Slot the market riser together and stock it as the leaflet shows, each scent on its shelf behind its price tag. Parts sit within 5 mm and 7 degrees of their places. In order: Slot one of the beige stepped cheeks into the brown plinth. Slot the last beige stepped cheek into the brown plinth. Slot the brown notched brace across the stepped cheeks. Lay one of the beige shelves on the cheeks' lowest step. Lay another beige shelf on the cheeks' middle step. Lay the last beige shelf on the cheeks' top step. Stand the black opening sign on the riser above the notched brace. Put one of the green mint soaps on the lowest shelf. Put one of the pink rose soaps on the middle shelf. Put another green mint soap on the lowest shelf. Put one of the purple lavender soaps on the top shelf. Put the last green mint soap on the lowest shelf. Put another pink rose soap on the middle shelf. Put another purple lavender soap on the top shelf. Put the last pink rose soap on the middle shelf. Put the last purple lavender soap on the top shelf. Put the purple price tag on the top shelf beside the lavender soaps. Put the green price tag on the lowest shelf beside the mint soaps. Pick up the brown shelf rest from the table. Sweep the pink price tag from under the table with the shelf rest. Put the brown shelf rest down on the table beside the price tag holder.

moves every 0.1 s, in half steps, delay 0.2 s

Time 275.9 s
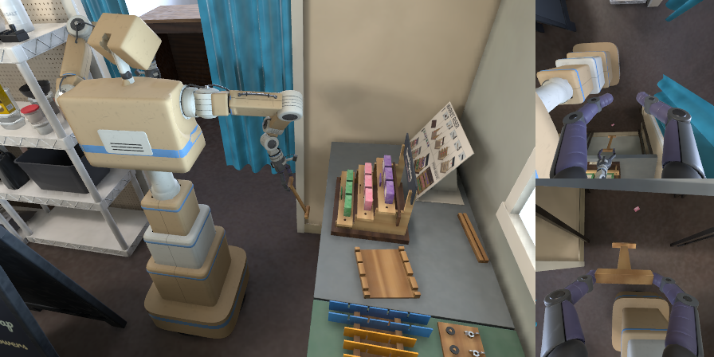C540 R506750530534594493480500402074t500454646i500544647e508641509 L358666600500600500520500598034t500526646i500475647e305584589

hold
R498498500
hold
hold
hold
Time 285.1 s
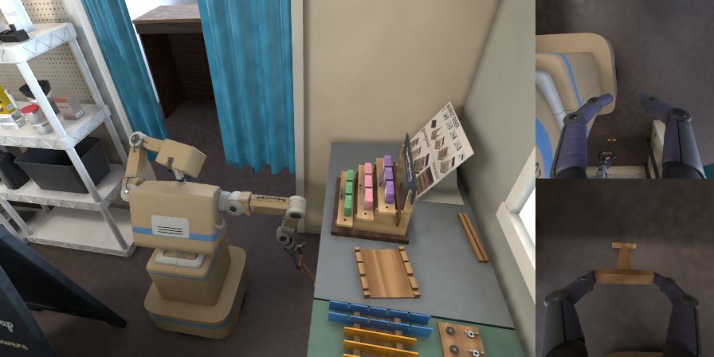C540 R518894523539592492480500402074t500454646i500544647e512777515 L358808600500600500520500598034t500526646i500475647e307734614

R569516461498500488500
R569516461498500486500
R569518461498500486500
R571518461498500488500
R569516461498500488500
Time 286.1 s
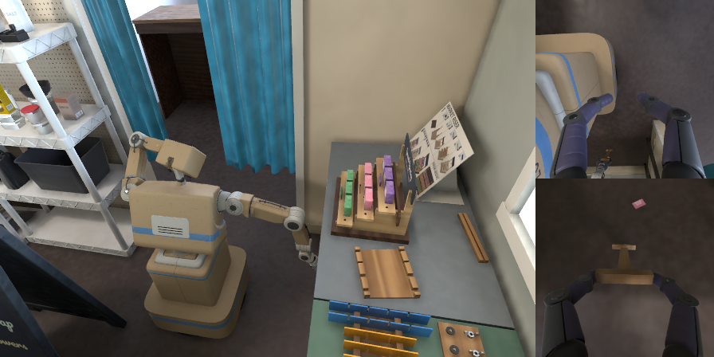C540 R558906503558581488480500402074t500454646i500544647e509792510 L358808600500600500520500598034t500526646i500475647e307734614

R514502492
hold
R498496500500500498500
hold
hold
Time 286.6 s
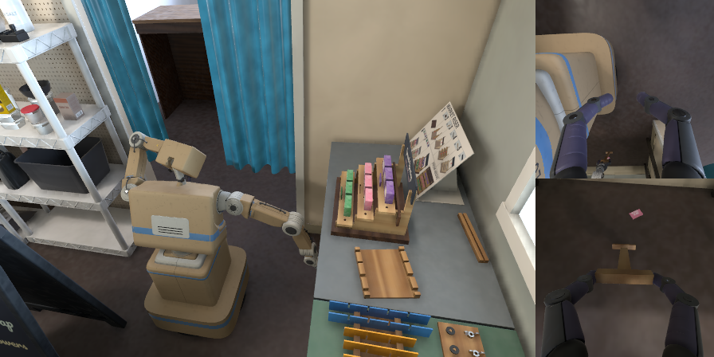C540 R565908499561578487480500402074t500454646i500544647e507797509 L358808600500600500520500598034t500526646i500475647e307734614

hold
hold
B500497500
B500488500
B499475499
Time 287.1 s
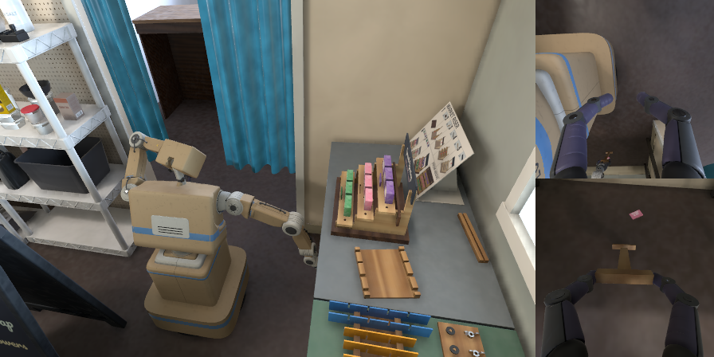C540 R565908499561578487480500402074t500454646i500544647e507797509 L358808600500600500520500598034t500526646i500475647e307734614

B498463498
B498453497
B498445496
B498440495
B497438495
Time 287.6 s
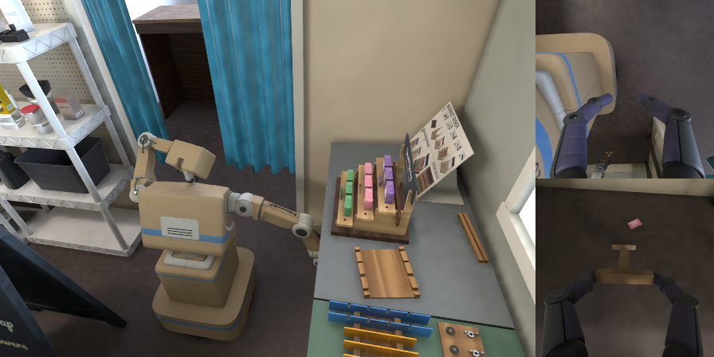C540 R580908495561578487480500402074t500454646i500544647e522798504 L374808596500600500521500598034t500526646i500475647e323734611

B497440496
B498445497
B498452497
B498461497
B499473498
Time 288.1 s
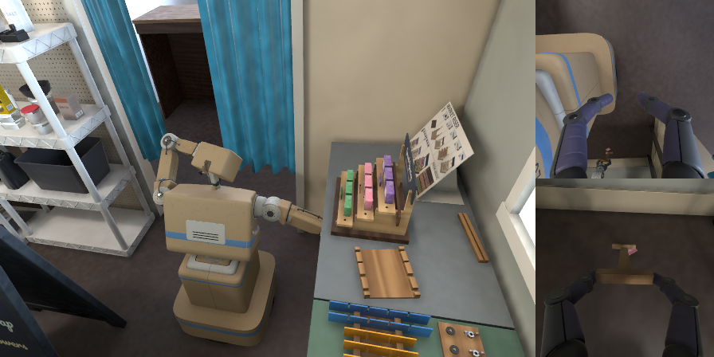C540 R611908484561578486478500402074t500454646i500544647e553797494 L406808588500600500522500598034t500526646i500475647e355734604

B500487499
hold
hold
hold
hold
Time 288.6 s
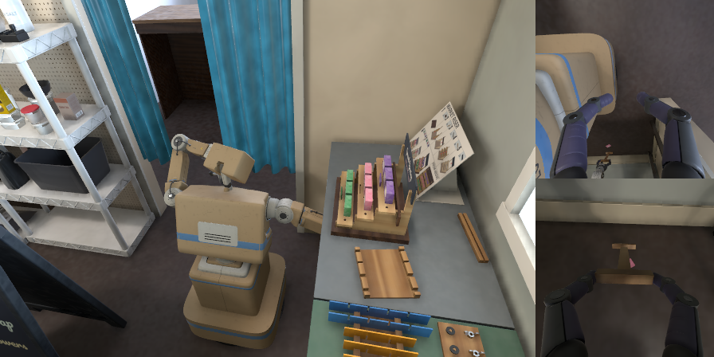C540 R623908479561578486477500403074t500454646i500544647e565797490 L419808585500600500523500597034t500526646i500475647e368734601

hold
hold
R498508492
R496520486
R494528484
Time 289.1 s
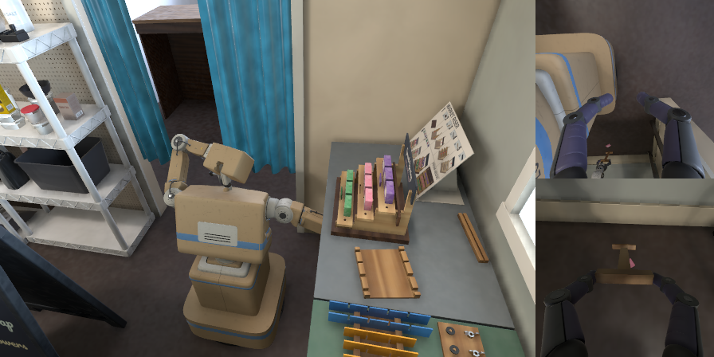C540 R623908479561578486477500403074t500454646i500544647e565797490 L419808585500600500523500597034t500526646i500475647e368734601

R492528486
R488524494
R482516502
R474506506
R466498507
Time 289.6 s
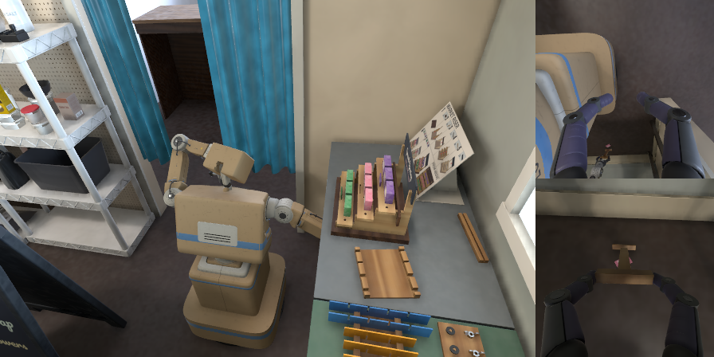C540 R621915476561578486478500403074t500454646i500544647e561806489 L419808585500600500523500597034t500526646i500475647e368734601

R464496509
R462496509
R466496507
R472496506
R484496504
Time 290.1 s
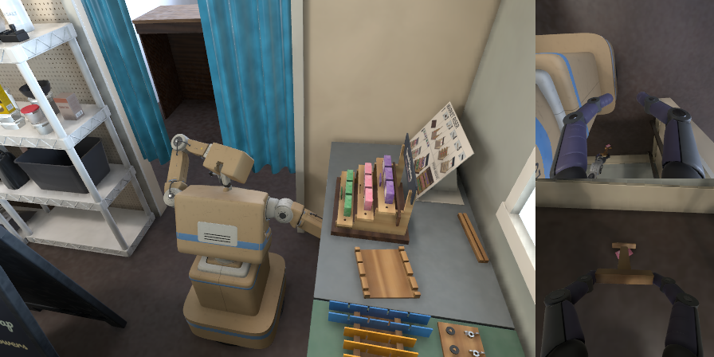C540 R612917478561578486477500403074t500454646i500544647e562804488 L419808585500600500523500597034t500526646i500475647e368734601

R494496502
R498498500
hold
Rt500521498i500468494
Rt500517499i500474496
R500494500t500514499i500479497
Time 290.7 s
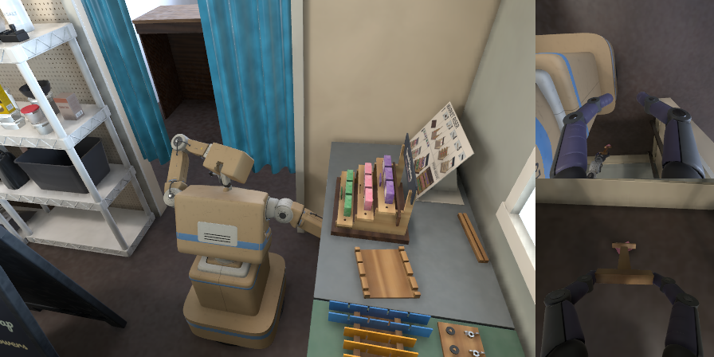C540 R609917479561578486477500403074t500454646i500544647e562804488 L419808585500600500523500597034t500526646i500475647e368734601

R510486498t500512499i500482498
R520478494t500510499i500485498
R528476492t500509500i500486499
R532474491t500508500i500488499
R534474491i500489499
R532476493t500508500
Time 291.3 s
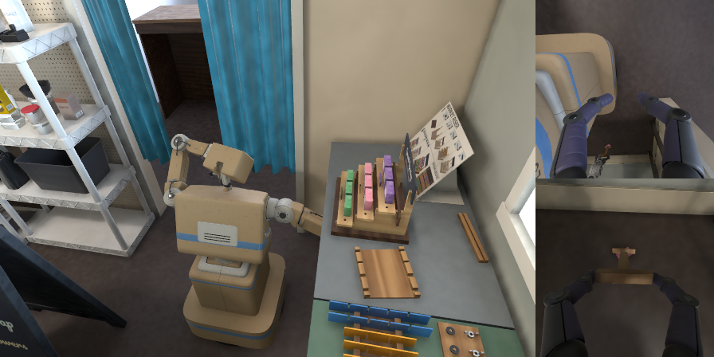C540 R613913478561578486478500403075t500453646i500544647e563801489 L419808585500600500523500597034t500526646i500475647e368734601

R528480494i500490499
R524484494t500507500
R512490496
Ri500490500
R500494500
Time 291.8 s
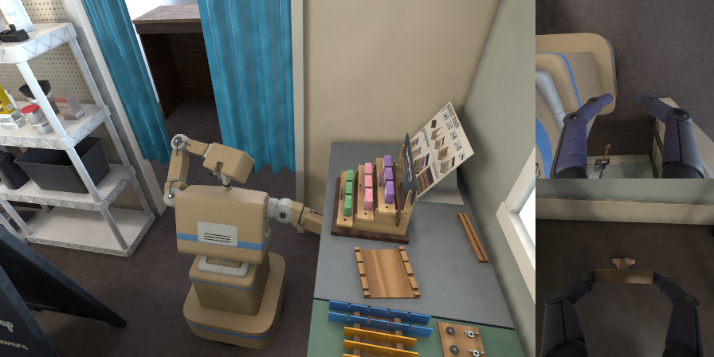C540 R621909476561578486477500403076t500453646i500545646e564798489 L419808585500600500523500597034t500526646i500475647e368734601

Ri500491500
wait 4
R500498498
hold
hold
hold
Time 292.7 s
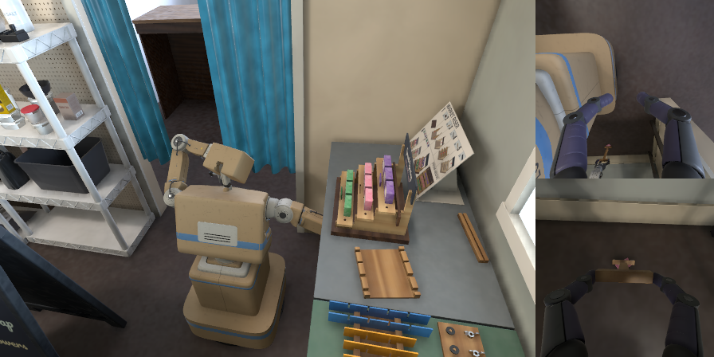C540 R621909476561578486477500403076t500453646i500545647e564798489 L419808585500600500523500597034t500526646i500475647e368734601

R500496498t500513499i500482498
R500494498t500521498i500470495
R500486498t500526496i500464492
R504478498
R518482494
R530490490i500464492
R536496491
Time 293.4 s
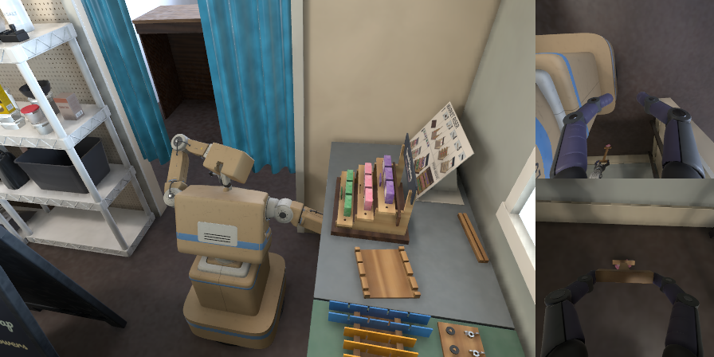C540 R622906476561578486478500403074t500454646i500545646e565796489 L419808585500600500523500597034t500526646i500475647e368734601

R534496493
R526500494
R518504494
R508510496
R500510500
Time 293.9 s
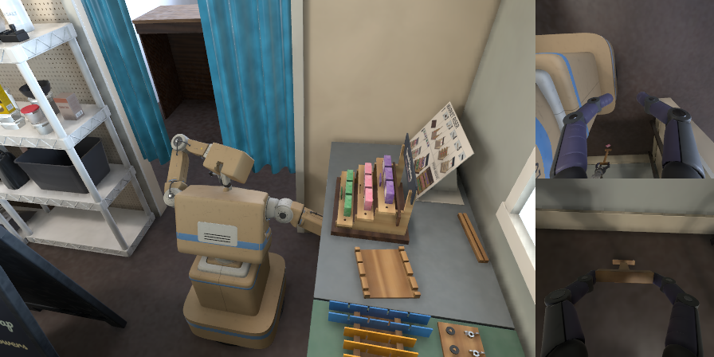C540 R631907474561578486477500403074t500454646i500545646e564800489 L419808585500600500523500597034t500526646i500475647e368734601

R498510500
R498510500
hold
R496502500
R490502502
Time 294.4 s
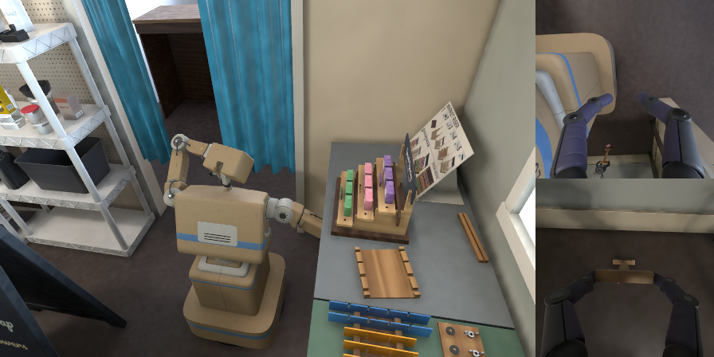C540 R632910473561578486477500403074t500454646i500545646e561806489 L418808585500600500523500597034t500526646i500475647e368734601

R482500504
R478498504
R478496504
R476496506
R476496506
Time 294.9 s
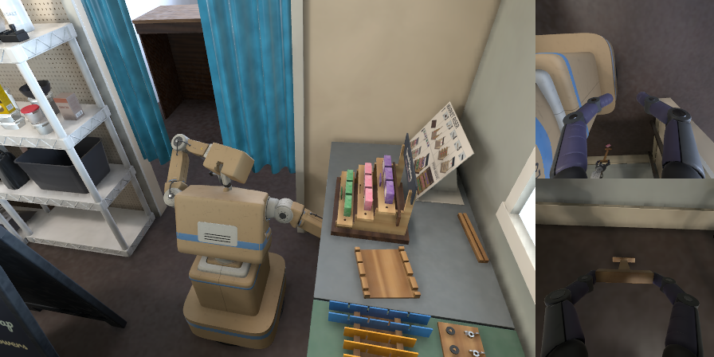C540 R628910474561578486477500403074t500454646i500544646e562804489 L419808585500600500523500597034t500526646i500475647e368734601

R476494506
R478496506
R478496506
R478496506
R478496504
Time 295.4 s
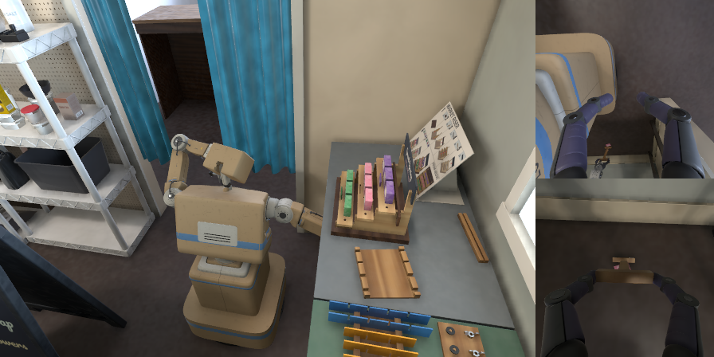C540 R622910476561578486478500403074t500454646i500544646e563801489 L419808585500600500523500597034t500526646i500475647e368734601

R480496504
R486496502
hold
hold
hold
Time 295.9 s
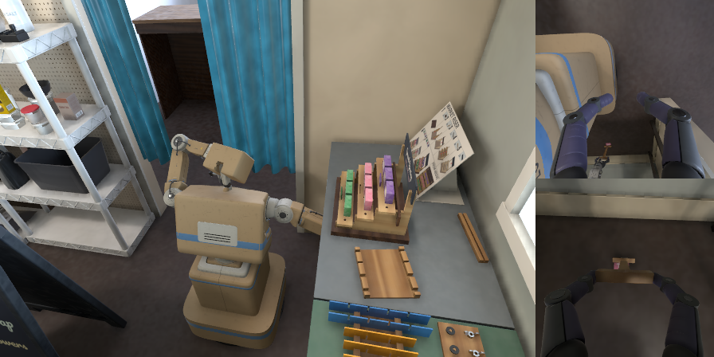C540 R617910477561578486477500403074t500454646i500544646e564799489 L419808585500600500523500597034t500526646i500475647e368734601

R482496504
R462496507
R452496509
R448496511
R444498513
R444498513
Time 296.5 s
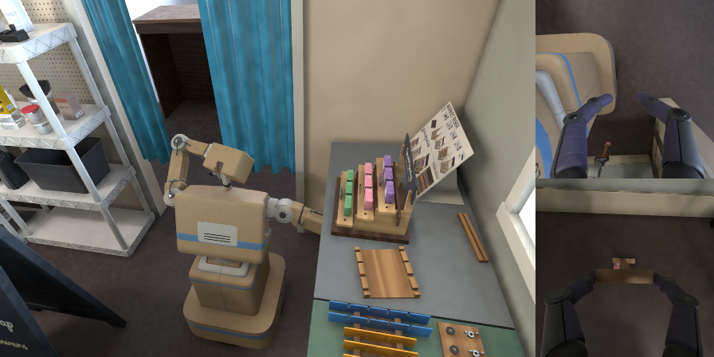C540 R610910478561578486477500403074t500454646i500544646e565797489 L419808585500600500523500597034t500526646i500475647e368734601

R444498513
R446496513
R444496513
R444498513
R446498513
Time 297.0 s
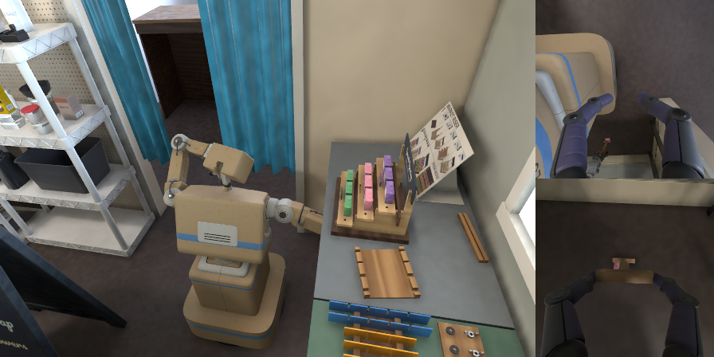C540 R595910482561578486477500403074t500454646i500544646e565797488 L419808585500600500523500597034t500526646i500475647e368734601

R446498513
R444496513
R444498513
R450498511
R458496509
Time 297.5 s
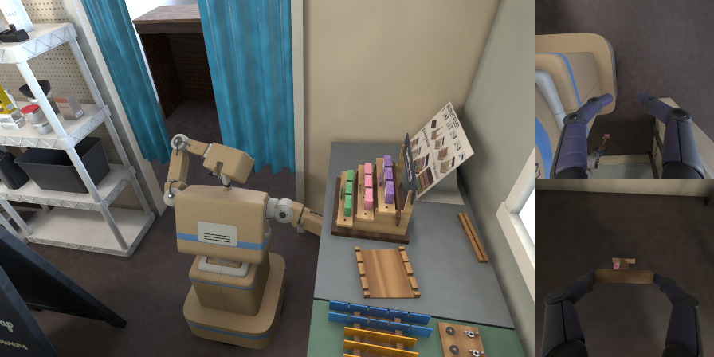C540 R580910486561578485477500403074t500454646i500544646e563800488 L419808585500600500523500597034t500526646i500475647e368734601

R476496506
hold
R498498500
hold
hold
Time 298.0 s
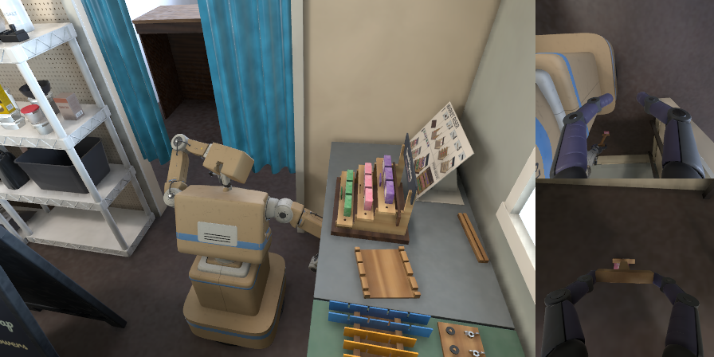C540 R571910488561578486477500403074t500454646i500544646e562803487 L419808585500600500523500597034t500526646i500475647e368734601

B500506500
B500518500
B500532500
B501543500
B501552500
B501557500
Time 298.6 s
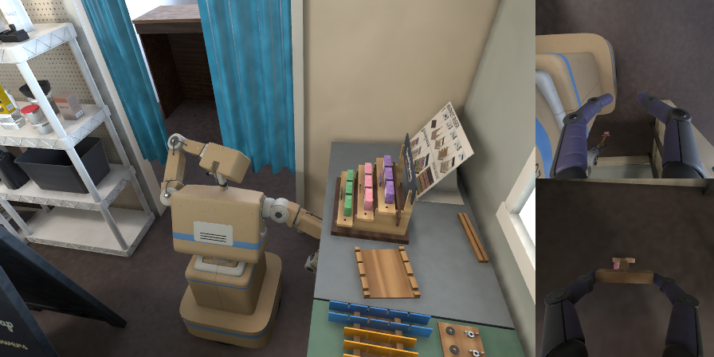C540 R564910490561578486477500403074t500454646i500544646e554803489 L411808587500600500523500597034t500526646i500475647e360734603

B501563500
B501562500
B501559500
B501552500
B501544500
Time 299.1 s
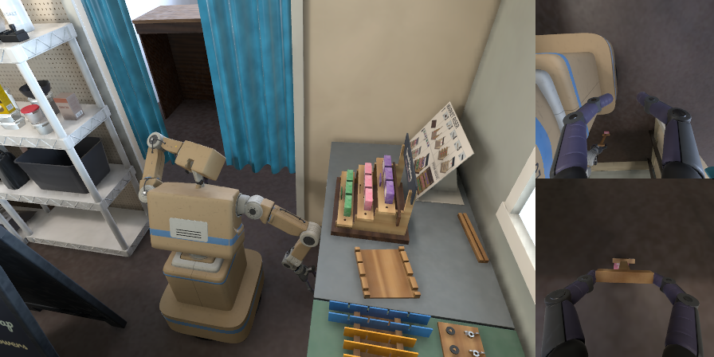C540 R533910497561578486477500403074t500454646i500544646e524803496 L381808595500600500523500597034t500526646i500475647e330734610

B500533501
B500519501
hold
hold
hold
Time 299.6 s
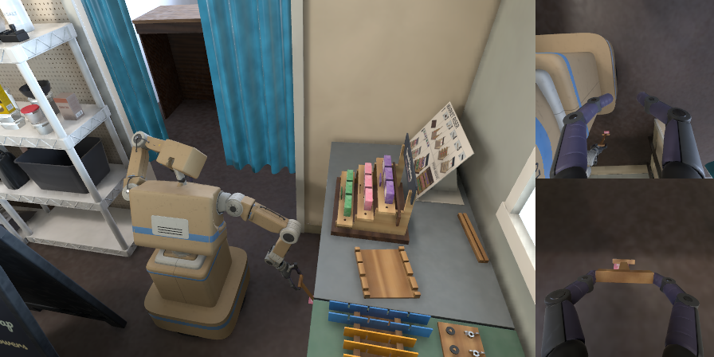C540 R513910502561578486478500403074t500454646i500544646e504803502 L360808599500600500523500597034t500526646i500475647e310734615

hold
R484490502502500504500
R468486503502500510500
R458484507504500514500
R454486511504500514500
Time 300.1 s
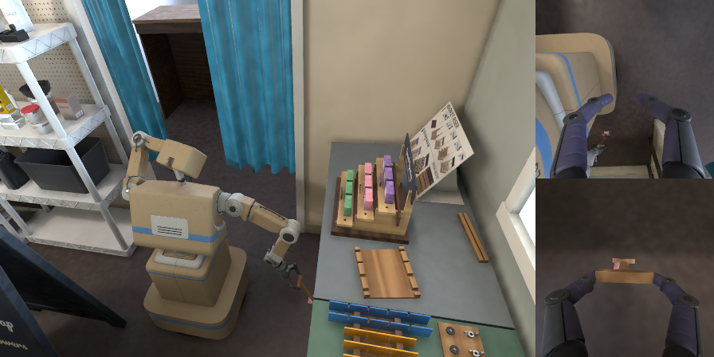C540 R512910503560579486477500403074t500454646i500544646e504803502 L360808599500600500523500597034t500526646i500475647e310734615

R450486511504500516500
R450486511504500516500
R450488511506500516500
R450490509506500516500
R450490509504500516500
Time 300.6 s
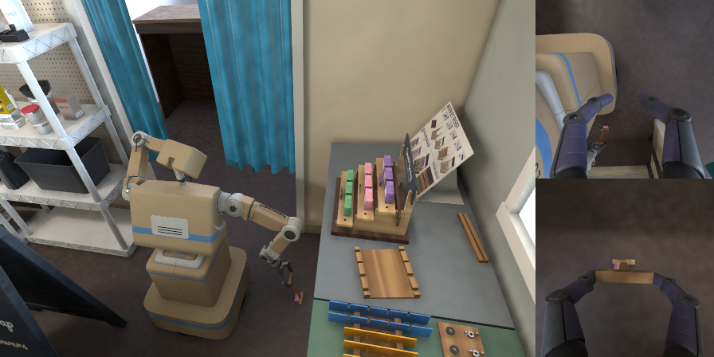C540 R499907506548587488477499403074t500454646i500544646e505799502 L360808599500600500523500597034t500526646i500475647e310734615

R452492511504500516500
R456492509504500514500
R464490505504500512500
R490484502502500508500
R518476500
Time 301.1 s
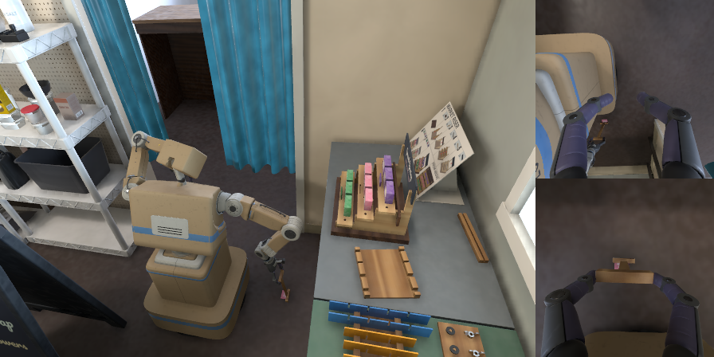C540 R486905509535593492477500403074t500454646i500544646e506798502 L360808599500600500523500597034t500526646i500475647e310734615

R536468513
R548464527
R553460535500500498500
R555460537
R555462537
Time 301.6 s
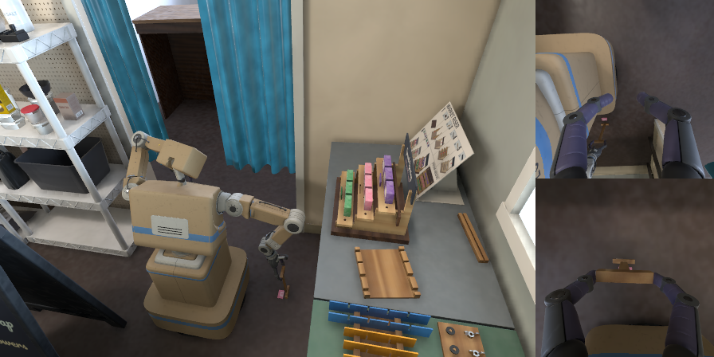C540 R491899513532595493478500403074t500454646i500544646e510788506 L360808599500600500523500597034t500526646i500475647e310734615

R553462537498502498500
R544468529
R532478521
R516486512
hold
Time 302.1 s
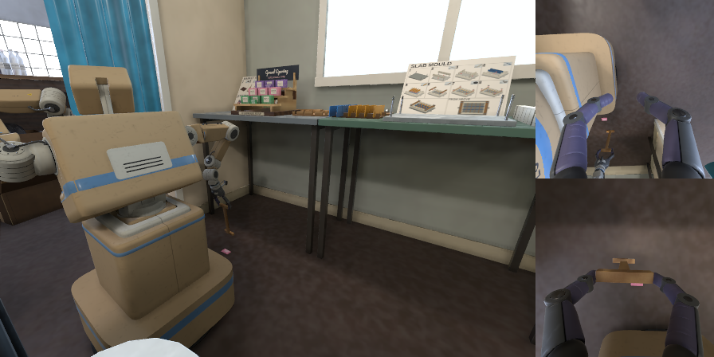C518 R428649589521594527579500438074t500454646i500544646e442535590 L299567489500600500421500561034t500526646i500475647e264493449

R502496499
R502498499
hold
B500500497
B499499490
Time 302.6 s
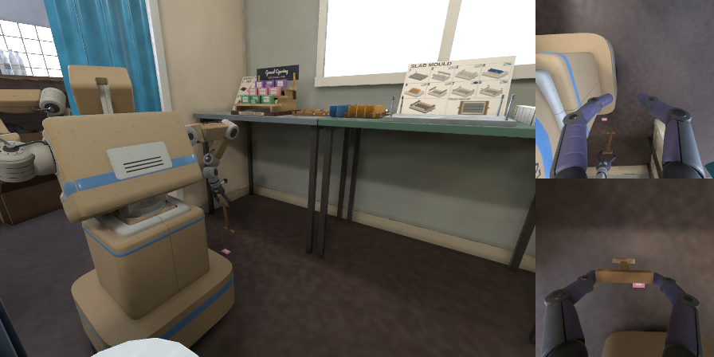C518 R428648591521594527579500439074t500454646i500544646e442534590 L299567489500600500421500561034t500526646i500475647e264493449

B498498483
B497498476
B496497469
B496496463
B495495457
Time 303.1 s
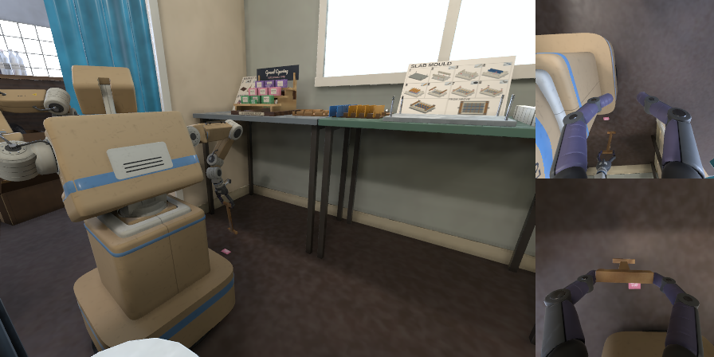C518 R435648589522594526576500435074t500454646i500544646e449534587 L301567493500600500424500565034t500526646i500475647e264493455

B494494450
B493494443
B493494440
B492493436
B492492431
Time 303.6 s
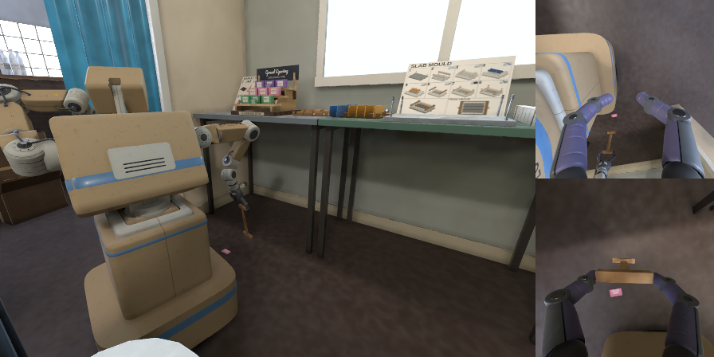C518 R461648577526594521563500422074t500454646i500544646e475534573 L313567506500600500436500577034t500526646i500475647e269493475

B491492425
B491492424
B491492422
B490492420
B489491416
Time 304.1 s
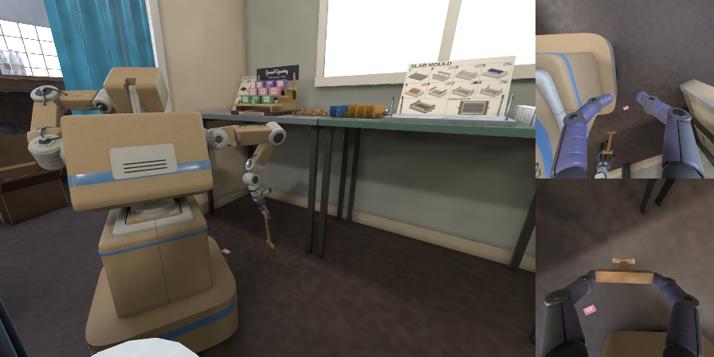C518 R496648551531594514540500408074t500454646i500544646e508534543 L334567522500600500459500591034t500526646i500475647e284493504

B490491417
B490491416
B490491417
B490492418
B490492420
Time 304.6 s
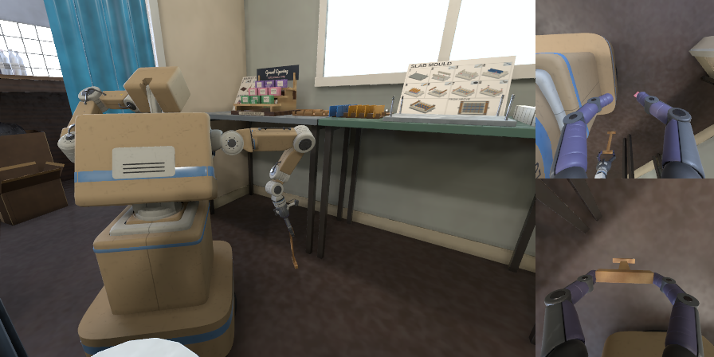C518 R526648509534594503510500400074t500454646i500544646e535534498 L363567532500600500490500599034t500526646i500475647e310493531

B491492424
B491492425
B491492429
B492492432
B493493438
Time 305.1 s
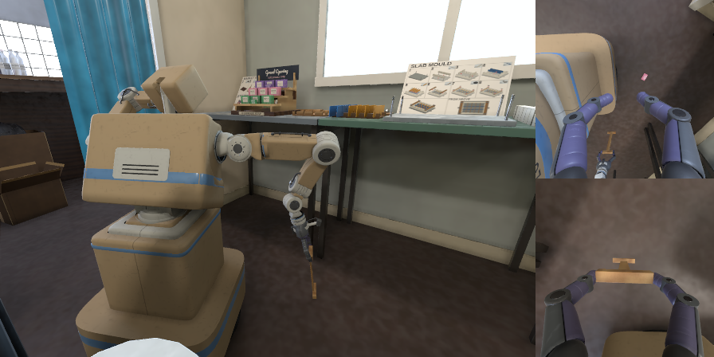C518 R541648463533594493480500402074t500454646i500544646e546534450 L392567533500600500520500598034t500526646i500475647e341493548

R499496498499500498500 B493494442
B493495446
B494495454
B496496460
B496496466
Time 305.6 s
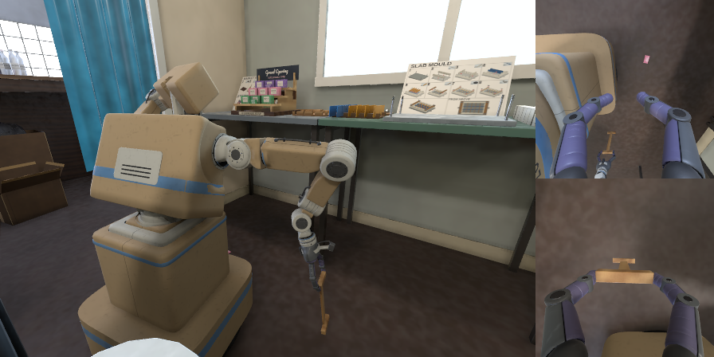C518 R543648424531594485457500410074t500454646i500544646e545534410 L415567528500600500542500591034t500526646i500475647e369493554

B497497472
B498498479
B498499486
hold
B503497496
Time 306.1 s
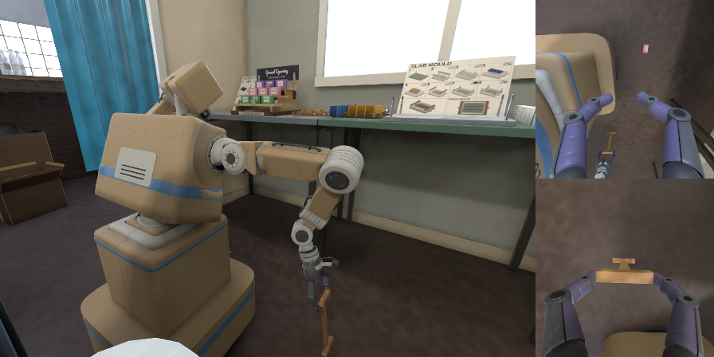C518 R541648405529594482447500415074t500454646i500544646e541534391 L426567523500600500553500585034t500526646i500475647e383493555

B512490491
B521482484
B529475478
B536469472
B541465468
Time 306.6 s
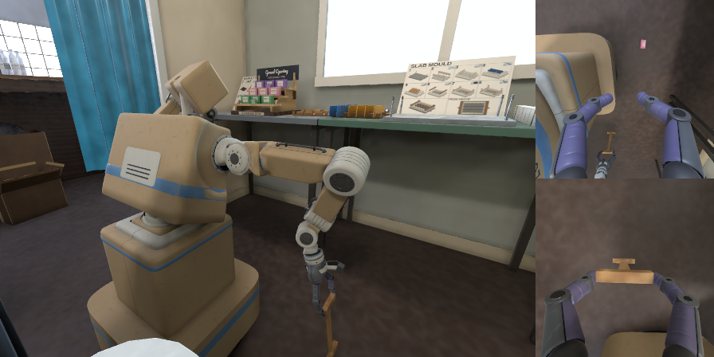C518 R545648401528594480443500418074t500454646i500544646e545535387 L435567524500600500556500583034t500526646i500475647e394493557

B544462465
B544462465
B541465468
B537469471
B529475476
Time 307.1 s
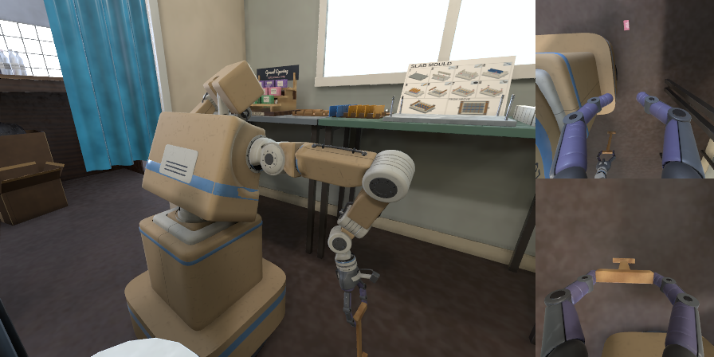C518 R567648392526594477434500425074t500454646i500544646e565534378 L473567527500600500566500575034t500526646i500475647e436493565

B521482483
B512490491
hold
hold
hold
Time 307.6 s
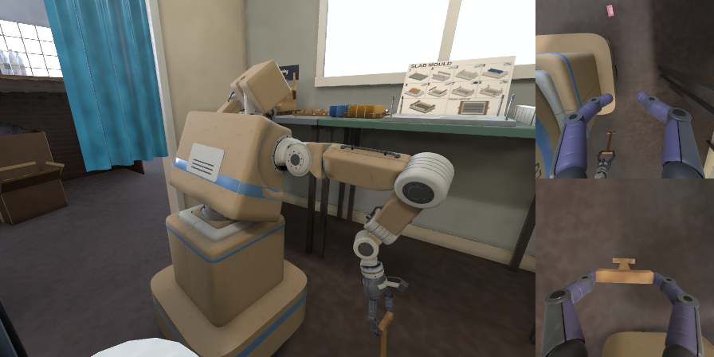C518 R581648385524594475428500430074t500454646i500544646e578534371 L497567527500600500571500570034t500526646i500475647e463493567

hold
R500498500
hold
hold
hold
Lt500507502i500493502
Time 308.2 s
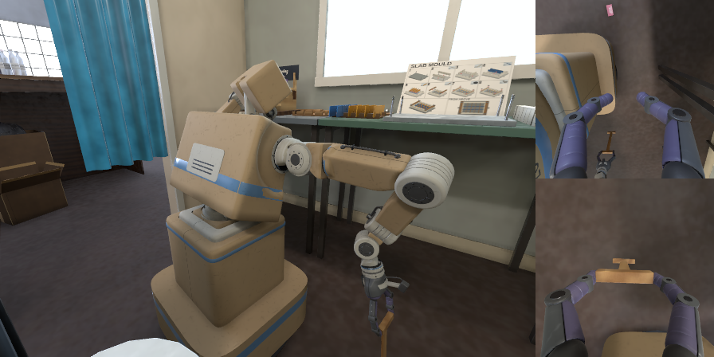C518 R581648385524594475428500430074t500454646i500544646e578534371 L497567527500600500571500570034t500526646i500475647e463493567

Lt500519504i500477504
Lt500538502i500463502
Lt500540498i500462498
Lt500528497i500470496
Lt500514497i500483496
Lt500508498
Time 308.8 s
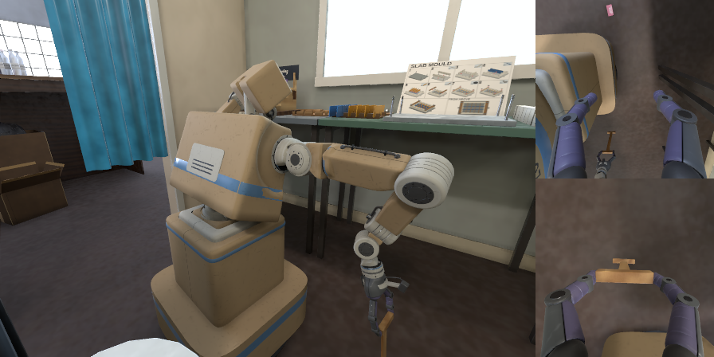C518 R581648385524594475428500430074t500454646i500544646e578534371 L497567527500600500571500570100t500559650i500443650e463493567

hold
L497500503t500496500i500505500
L493514514t500487500i500512500e491504510
L489532531i500512500e478504520
L485552550500498500500t500490499i500511499e469508529
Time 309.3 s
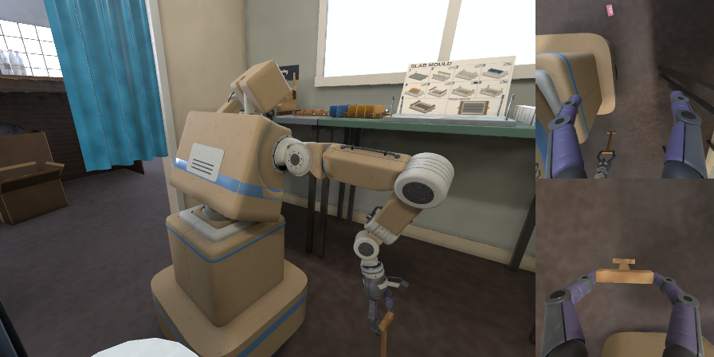C518 R581648385524594475428500430074t500454646i500544646e578534371 L497567527500600500571500570126t500575646i500428647e463493567

L479568566500496500500t500493499i500511499e462514534
L472580576t500494500i500511500e461526541
L467584575499498498500t500495500i500512500e462536543
L459588572499496498500t500494500i500513496e462550547
L452590569t500492500i500512493e460562548
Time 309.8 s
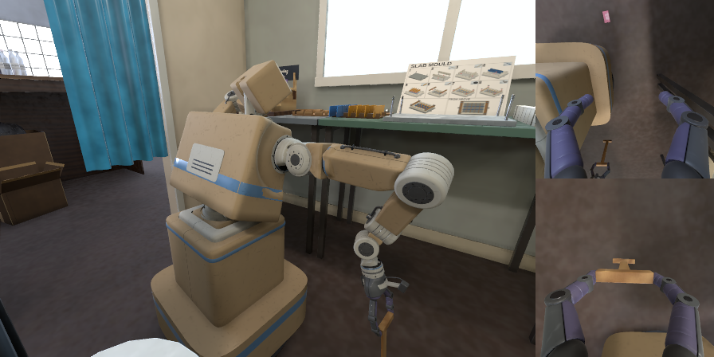C518 R581648385524594475428500430074t500454646i500544646e578534371 L493584541499600500570501571095t500558646i500446646e454497575

L445590563502496499500t500492500i500514486
L439592559502496499500t500491499i500511487
L435590550502496499500t500492496i500504493
L427592547t500492493i500503496
L425590544502496499500t500491490
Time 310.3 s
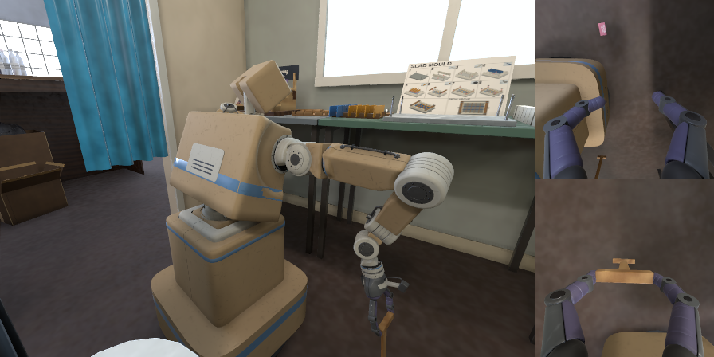C518 R581648385524594475428500430074t500454646i500544646e578534371 L480609560500600499568501574064t500547646i500467634e442514588

L426590541t500489488i500499500e419582514
L428592536502496499500t500492497i500504498e419582505
L430596529t500502502i500500499e423580494
L433598521502496499500t500501499i500501499
L437600515t500499494
